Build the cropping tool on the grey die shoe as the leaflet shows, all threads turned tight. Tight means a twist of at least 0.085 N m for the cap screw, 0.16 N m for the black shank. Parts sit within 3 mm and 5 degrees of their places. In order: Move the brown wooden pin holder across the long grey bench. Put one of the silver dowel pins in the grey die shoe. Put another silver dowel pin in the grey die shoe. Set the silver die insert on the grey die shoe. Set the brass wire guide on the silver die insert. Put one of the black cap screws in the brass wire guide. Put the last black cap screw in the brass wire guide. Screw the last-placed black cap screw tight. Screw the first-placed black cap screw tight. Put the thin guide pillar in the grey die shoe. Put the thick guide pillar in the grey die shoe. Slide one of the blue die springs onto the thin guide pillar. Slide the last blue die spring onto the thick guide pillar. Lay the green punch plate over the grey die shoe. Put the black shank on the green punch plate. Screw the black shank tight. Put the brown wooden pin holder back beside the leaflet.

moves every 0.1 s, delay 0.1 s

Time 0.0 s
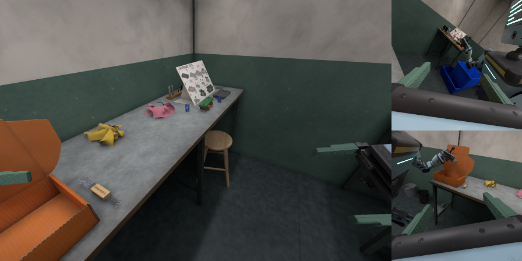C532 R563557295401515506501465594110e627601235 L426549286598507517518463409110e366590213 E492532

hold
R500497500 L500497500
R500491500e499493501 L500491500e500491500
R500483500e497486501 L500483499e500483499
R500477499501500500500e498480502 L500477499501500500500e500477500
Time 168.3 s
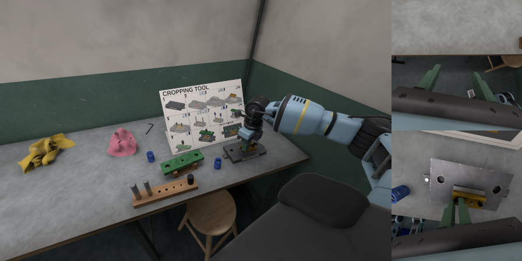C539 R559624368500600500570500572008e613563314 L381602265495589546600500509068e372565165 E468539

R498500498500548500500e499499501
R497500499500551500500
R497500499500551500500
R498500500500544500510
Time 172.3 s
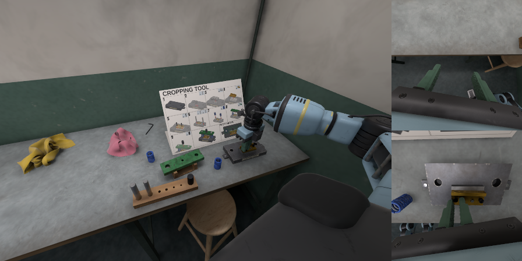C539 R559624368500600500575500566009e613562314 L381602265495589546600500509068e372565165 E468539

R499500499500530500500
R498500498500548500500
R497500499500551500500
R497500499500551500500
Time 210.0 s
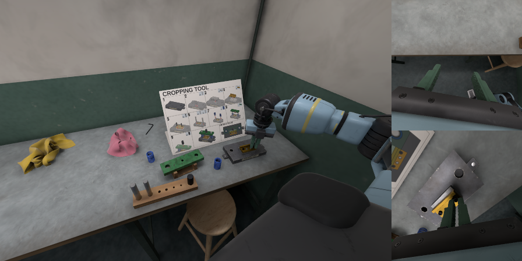C539 R570624371500600500597500474007e616561311 L381603265495589546600500509068e372566165 E468539

hold
R500500500500496500510
R501500500500479500505
R503500500500460500500
R503500500500451500500
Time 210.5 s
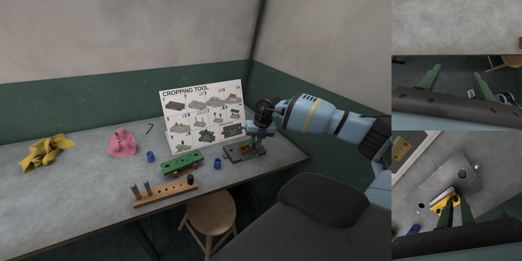C539 R570624371500600500600500496012e616561311 L381603265495589546600500509068e372566165 E468539

R503500501500449500500
R503500502500449500500
R502500502500456500487
R500500500500491500500
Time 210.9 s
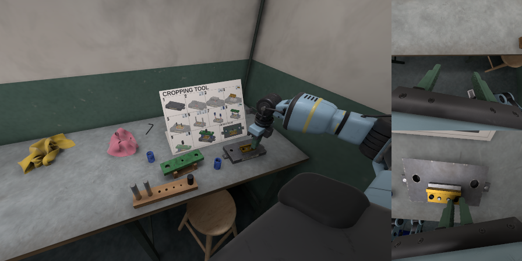C539 R571624372500600500571500570008e616561311 L381603265495589546600500509068e372566165 E468539

R499500499500529500500
R498500498500548500500e500497501
R497500499500551500500
R497500499500551500500
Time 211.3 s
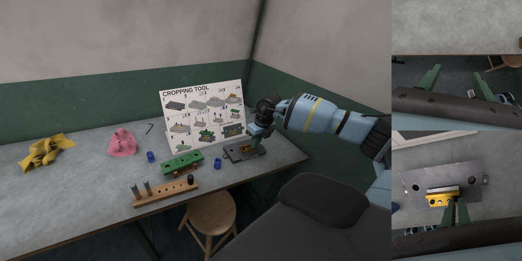C539 R571624371500600500596500529007e616560311 L381603265495589546600500509068e372566165 E468539

R497500500500544500510
R500500500500508500505
R502500500500470500500
R503500500500452500500
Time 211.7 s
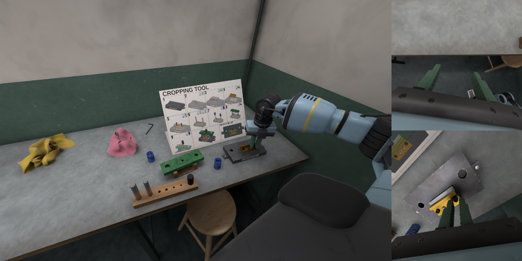C539 R570624371500600500600500496012e616560311 L381603265495589546600500509068e372566165 E468539

R503500501500449500500
R503500502500449500500
R502500502500456500487
R500500500500491500500
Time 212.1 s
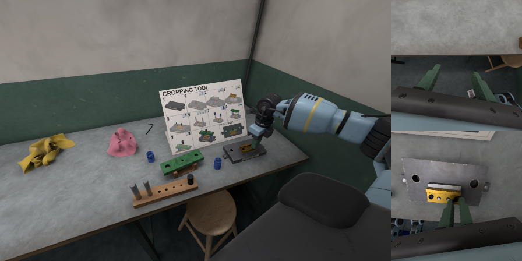C539 R571624372500600500576500565009e616560311 L381603265495589546600500509068e372566165 E468539

R498500499500530500500
R497500498500548500500
R497500499500551500500
R497500499500551500500e499499501
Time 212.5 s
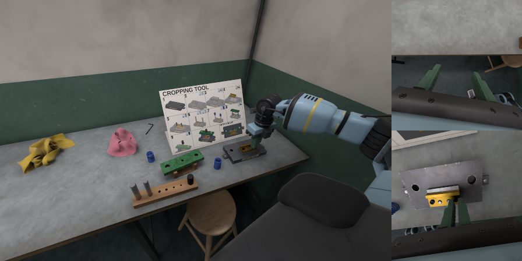C539 R571624371500600500598500520007e616561311 L381603265495589546600500509068e372566165 E468539

R497500500500544500510
R500500500500508500505
R502500500500470500500
R503500500500452500500
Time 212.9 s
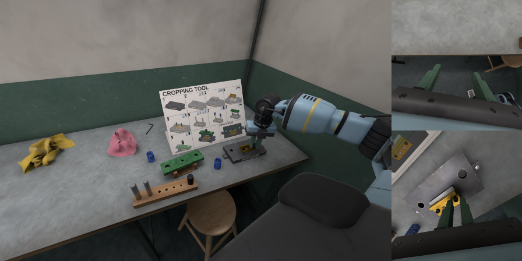C539 R570624371500600500600500505012e616561311 L381603265495589546600500509068e372566165 E468539

R503500501500449500500
R503500502500449500500
R502500502500456500487
R500501500500491500500
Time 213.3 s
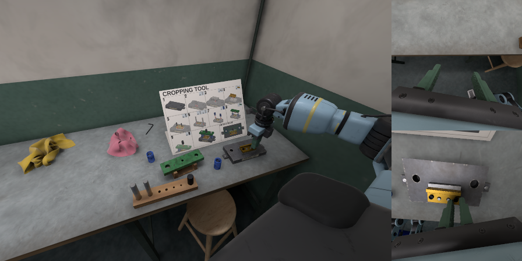C539 R571624372500600500576500565009e616561311 L381603265495589546600500509068e372566165 E468539

R499501499500530500500
R498500498500548500500
R497500498500551500500e499497502
R497500499500551500500
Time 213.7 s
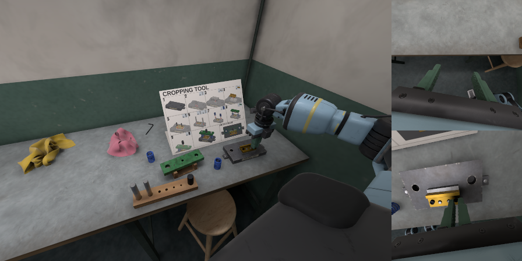C539 R571624372500600500596500529007e616561310 L381603265495589546600500509068e372566165 E468539

R497500499500544500510
R500500500500508500505
R502500500500470500500
R503500501500452500500
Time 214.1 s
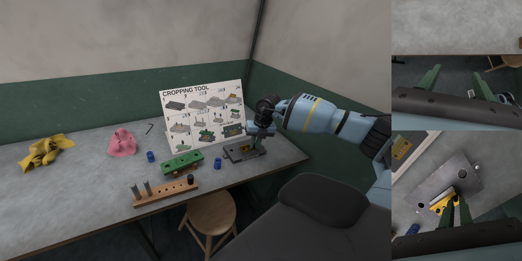C539 R570624371500600500600500496012e616560311 L381603265495589546600500509068e372566165 E468539

R503501501500449500500
R503500502499449500500
R502500502499456500487
R500500500500491500500
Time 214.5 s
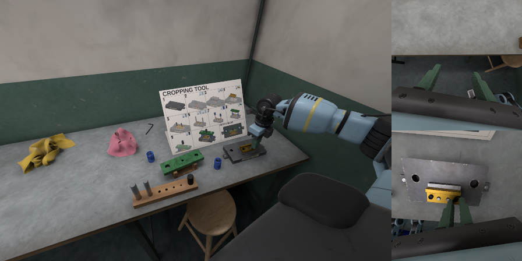C539 R571624372500600499576501565009e616560311 L381603265495589546600500509068e372566165 E468539

R499500499501530500500
R498500498500548500500
R497500499500551500500
R497500500500551500500
